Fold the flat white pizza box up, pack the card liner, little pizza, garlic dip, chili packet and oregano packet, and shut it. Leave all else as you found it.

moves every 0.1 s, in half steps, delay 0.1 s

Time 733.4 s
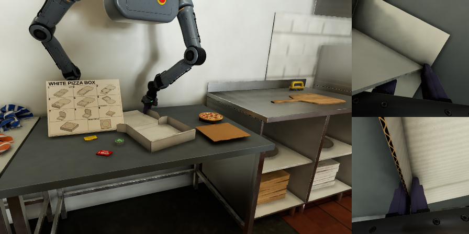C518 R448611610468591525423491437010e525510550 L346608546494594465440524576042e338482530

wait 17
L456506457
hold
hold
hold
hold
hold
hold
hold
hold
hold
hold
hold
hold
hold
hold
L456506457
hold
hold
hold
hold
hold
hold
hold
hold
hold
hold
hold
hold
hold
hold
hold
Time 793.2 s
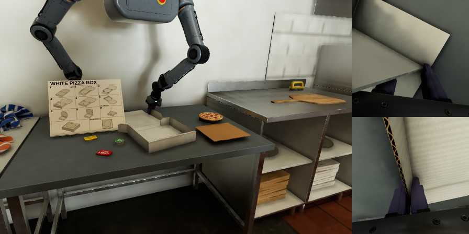C518 R455611609469591527420491440010e530508547 L348608547493593465440524576042e339483530

hold
hold
hold
hold
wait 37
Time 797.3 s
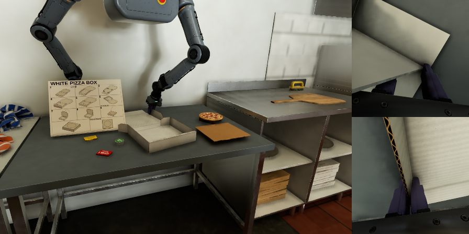C518 R456611610469591527420491440010e530508547 L348608547493593465439524576042e339483530

hold
hold
hold
hold
hold
hold
hold
hold
R560522529
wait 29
R557520529
hold
hold
hold
hold
hold
hold
L455506462
hold
hold
hold
hold
hold
hold
hold
hold
hold
hold
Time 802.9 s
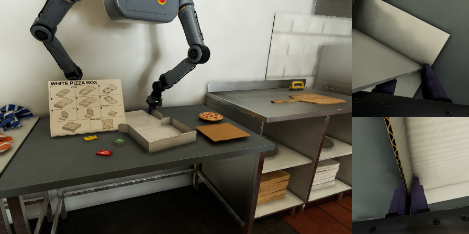C518 R457611610470591527420491440010e530508547 L348608547494593465439524576042e339483530

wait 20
R557522529507506481500 L455506462
R557522529507510481500 L457506463
R558520528
R560520529 L459506464
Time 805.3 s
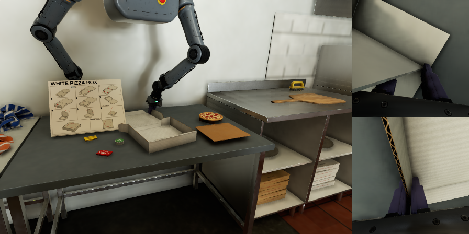C518 R457611610471592528419491442010e529508547 L348608547494593465439524576043e339483531

hold
R560522529 L460506465
hold
R563520528
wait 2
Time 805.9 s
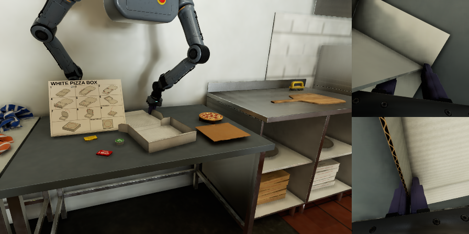C518 R457611609470591528418491443010e530508547 L348608547493593465439524576043e340483531

R564520529
hold
R565522527
R567522528
hold
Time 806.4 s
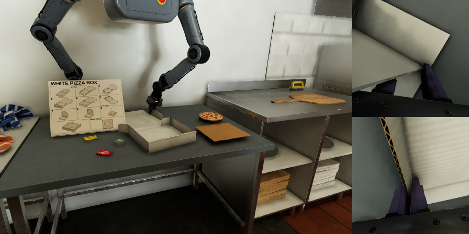C518 R457611609470591528419491443010e530507547 L348608547493593465439524576043e340483531

R567520528
hold
hold
hold
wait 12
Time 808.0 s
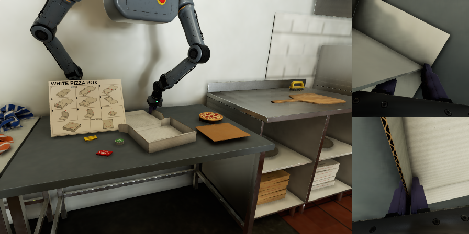C518 R457611609470591528419491443010e530507546 L348608547493594465439524576043e339483531

hold
hold
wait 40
L455506462
R562522530
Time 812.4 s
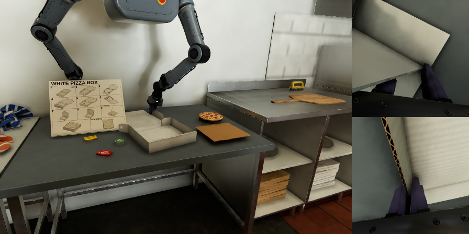C518 R458611609470591528419491443010e530507546 L349608547493593465439524576043e340483531

hold
hold
hold
hold
hold
hold
hold
hold
hold
R560520529
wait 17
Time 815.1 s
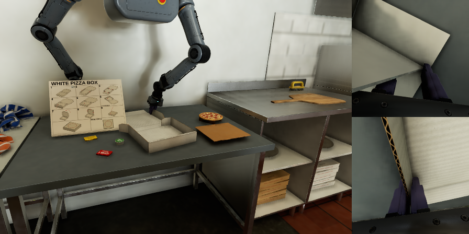C518 R458611609470591528418491443010e530507546 L349608547494593465439524576043e340483531

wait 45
R558522528
L455504462
R559520526
R561520527 L456506465
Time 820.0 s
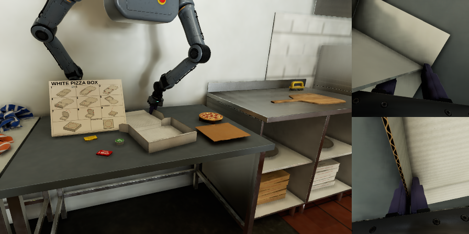C518 R459611610471591528418491443010e530507546 L349608547494593465439524576043e339483531

hold
R561520527 L457504463
hold
R563520528
R564520526 L457506463
hold
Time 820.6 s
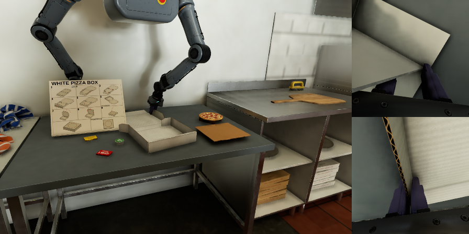C518 R459611609470591528418491443010e531507546 L349608547494593465439524576043e339483531

R564520526
R565520527
hold
R565520527
R566520525
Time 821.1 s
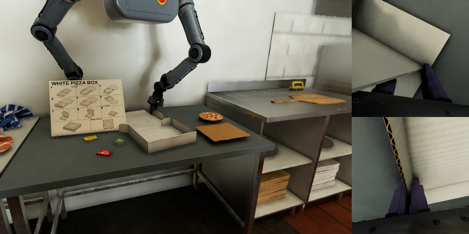C518 R459611609470591528419491443010e531507546 L349608547494594465439524576043e340483531

hold
hold
R565520527
hold
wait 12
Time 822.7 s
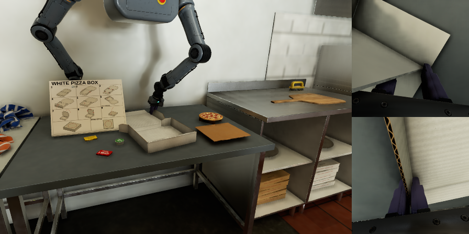C518 R459611609470591528419491443010e531507546 L349608547494594465439524576043e339483531

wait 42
R560520529
hold
hold
hold
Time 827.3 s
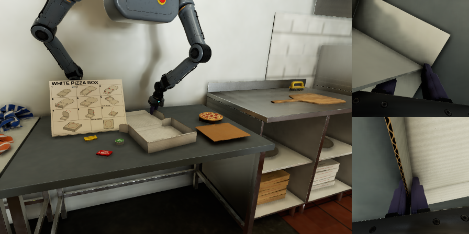C518 R460611609470591528418491443010e531507546 L349608547494594465439524576043e339483531

hold
hold
hold
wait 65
R558520528507508481500
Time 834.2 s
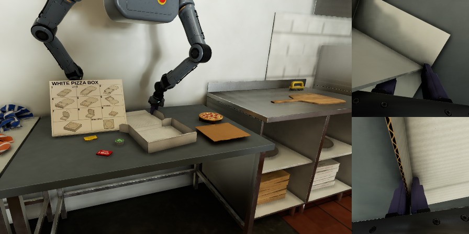C518 R460611609471591528418491443010e532507546 L349608547494593465439524576043e340483531

R558520528507510481500
L455506462
R560520529
L457506463
hold
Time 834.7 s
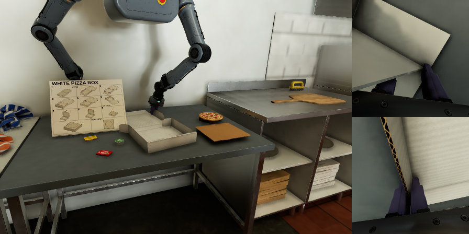C518 R461611609471591528417491445010e531507545 L349608547494594465439524576043e340483531

R562520530
L459506464
R563520528
R564520529
hold
L459506464
R566520530
hold
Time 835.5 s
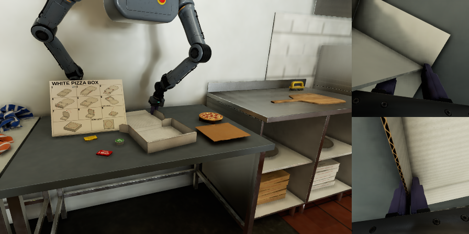C518 R461611609471591528417491445010e531506545 L349608547493593465439524576043e340483531

hold
R566520530508506479500
hold
R566520530
hold
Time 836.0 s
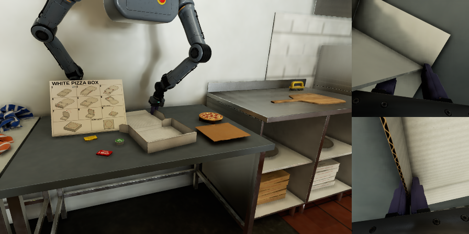C518 R461611609471591528417490446010e531506545 L349608548493594465439524576043e340483531

hold
hold
R566520530
hold
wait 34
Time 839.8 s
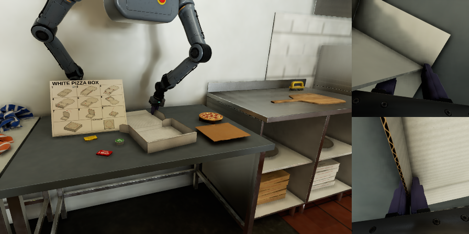C518 R461611609471591528417491446010e532506545 L350608548494594465439524576043e340483531

hold
hold
hold
hold
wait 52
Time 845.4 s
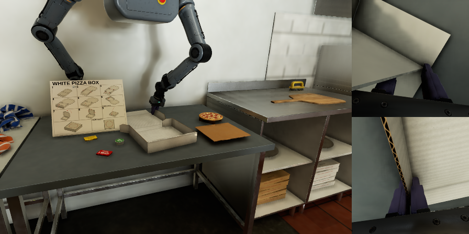C518 R462611609472591529416491446010e532506545 L350608548494593465439524576043e340483531

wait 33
R558520528
hold
R560518529 L456506465
hold
R560520529
L457504467
R563520528
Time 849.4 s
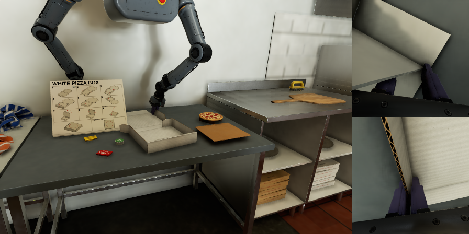C518 R462611609471591529416491446010e532506545 L350608548494593465439524576043e340483531

hold
hold
R564518529
hold
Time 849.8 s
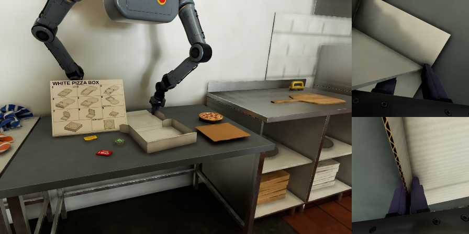C518 R462611609471591529416491446010e532506545 L350608548493593465439524576043e340483531

hold
R564518529
hold
R566518530
R567518528
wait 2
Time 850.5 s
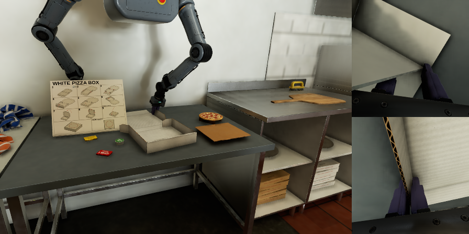C518 R463611609471591529417490446010e532506545 L350608548494594465439524576043e340483531

hold
hold
hold
hold
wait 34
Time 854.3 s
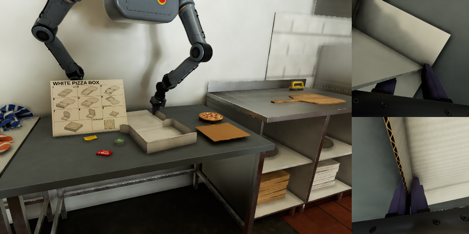C518 R463611609471591529416491446010e533506545 L350608548494594465439524576043e340483531

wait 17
R560520529
hold
R562520530 L454506461
hold
hold
hold
L453506462
hold
hold
L453506462490510513507
hold
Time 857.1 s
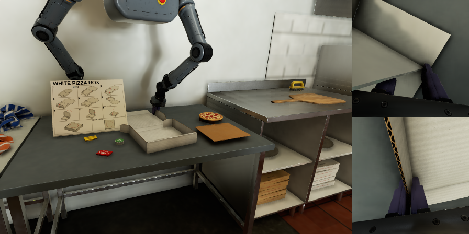C518 R464611609471591529416491446010e533506545 L350608548494593465439524576043e340483531

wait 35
R557520529
hold
hold
hold
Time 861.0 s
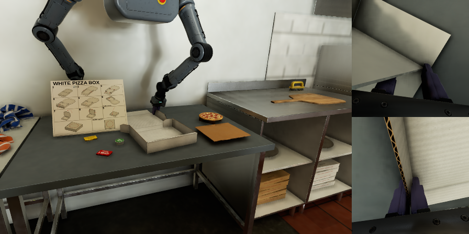C518 R464611609472591529416491446010e533506545 L350608548494593465439525575043e340483532

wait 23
R558520528507506481500
R560520529507510481500 L454506464
hold
hold
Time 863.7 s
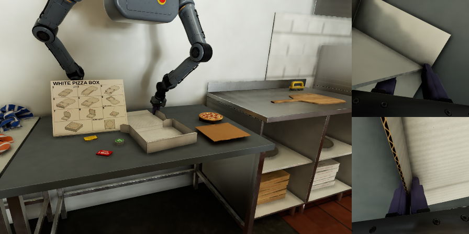C518 R464611609472592529415491448010e532506545 L350608548494593464439525575043e340483532

R562520530 L456506465
hold
L458506466
R564520529
hold
L459506464
hold
R566520530
hold
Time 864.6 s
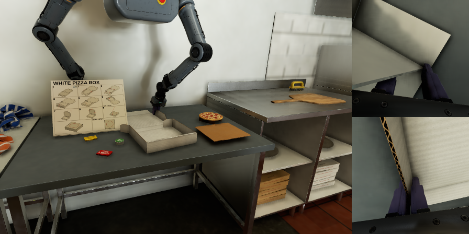C518 R464611609472592529415490448010e532505544 L350608548493593464439525575043e341483532

hold
R569518529
hold
hold
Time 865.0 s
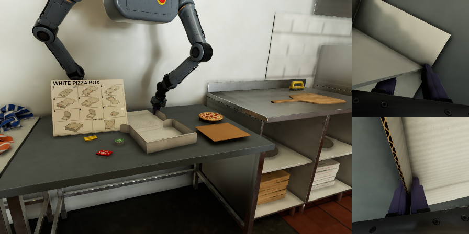C518 R464611609472592529415490448010e533505544 L350608548494593464439525575043e341483532

L457506463493510512500
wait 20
R563520531
hold
hold
hold
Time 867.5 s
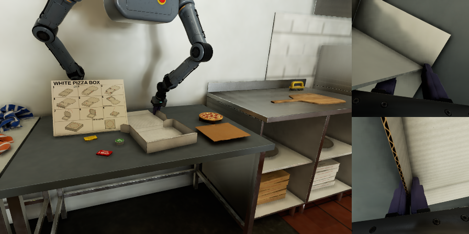C518 R465611609472592529415490448010e533505544 L351608548494593465439524575043e340483532

hold
hold
hold
hold
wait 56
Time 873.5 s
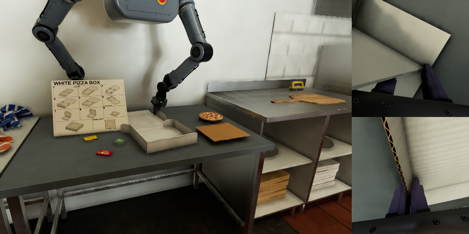C518 R465611609472592529415490448010e533505544 L351608548494593465439524575043e340483532

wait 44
R559518530
R560518529
L454506463
L456506465
R562520530
hold
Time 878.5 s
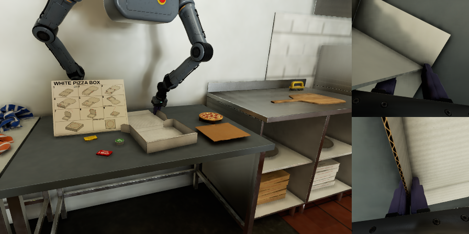C518 R466611609472592529415490448010e533505544 L351608548494593465439524575043e341483532

R563518528
hold
R564520529 L456506465
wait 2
R567518528
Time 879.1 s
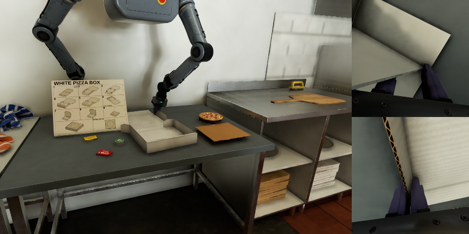C518 R466611609472592529415490448010e533505544 L351608548494593465439524575043e341483532

hold
hold
hold
R567520528
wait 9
R566518530
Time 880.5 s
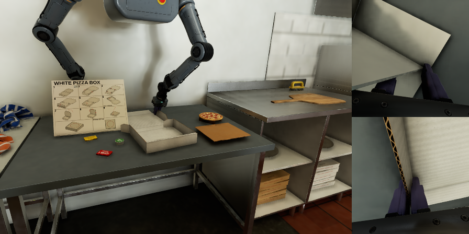C518 R466611609472592529415490448010e534505544 L351608549494593465439524576043e341483532

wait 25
L454506464
hold
hold
hold
hold
hold
hold
hold
hold
hold
hold
hold
hold
hold
hold
hold
hold
hold
hold
hold
hold
hold
hold
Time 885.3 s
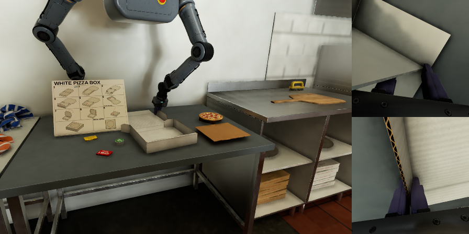C518 R467611609472592529415490448010e534505544 L351608549494593465439524575043e341483532

hold
hold
hold
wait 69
R560518529508506479500
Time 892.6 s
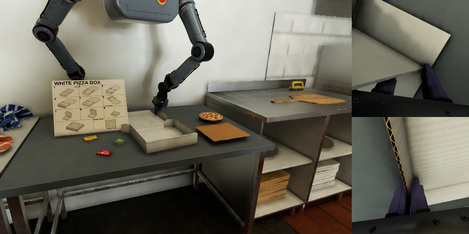C518 R467611609472592529415491448010e534505544 L352608549494593465439524575043e341483532

R560518529508508479500 L454506464
R563520528
L456506465
hold
R563518528
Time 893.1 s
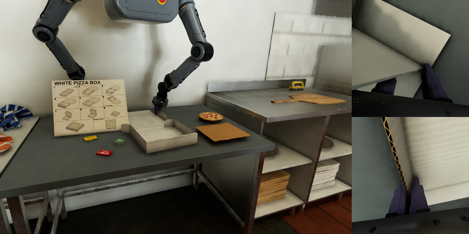C518 R467611609473592529414491450010e534505544 L352608549494593465439524575043e341484532

R564518529
R565518527
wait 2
R567520528
hold
R568518526510506480500
hold
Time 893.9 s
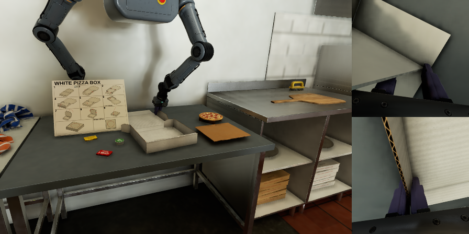C518 R467611609473592529414490450010e534504544 L352608549494593465439524575043e341484532

hold
R567518528
hold
L455506462
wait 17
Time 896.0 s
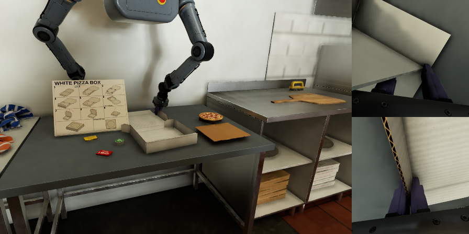C518 R468611609473592529414490450010e534504543 L352608549494593465439524576043e341484532

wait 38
R562520530
hold
hold
hold
hold
hold
hold
hold
hold
hold
hold
hold
hold
hold
hold
hold
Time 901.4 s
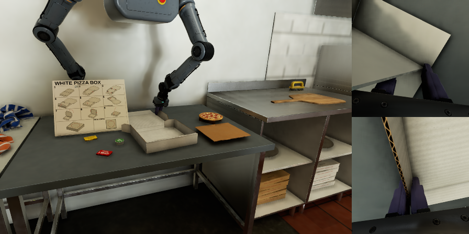C518 R469611609473592529414491450010e534504543 L352608549494593465439524575043e341484532

hold
hold
hold
hold
hold
hold
hold
hold
hold
hold
hold
hold
hold
hold
hold
hold
hold
R560520529
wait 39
R560520529
R561520527
L453506465
hold
R564520526 L456506465
hold
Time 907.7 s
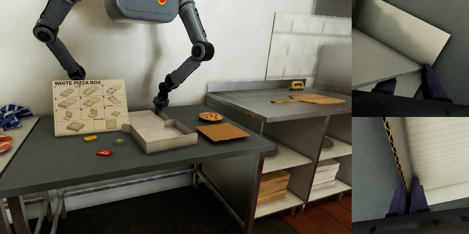C518 R469611609473592530414491450010e534504543 L352608549494593465439524575043e341484532

hold
R564520526
R566520525
L456506465
R566520525508504479500
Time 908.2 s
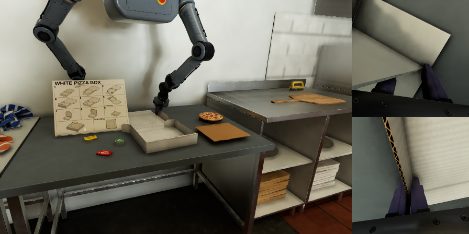C518 R469611609473592530414491450010e535504543 L352608549494593465439524575043e341484532

hold
R569520525
hold
hold
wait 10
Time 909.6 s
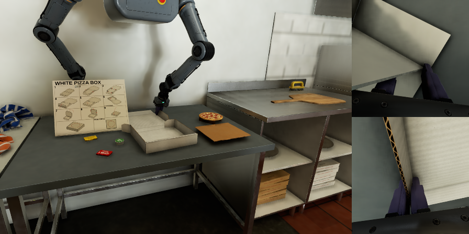C518 R469611608473592530414490450010e535504543 L352608549494593465439524576043e341484532

hold
hold
hold
hold
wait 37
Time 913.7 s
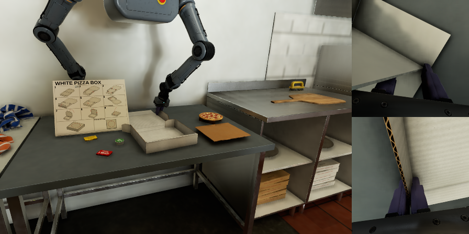C518 R470611608473592530414491450010e535504543 L352608549494593465439524576043e341484532

hold
hold
hold
hold
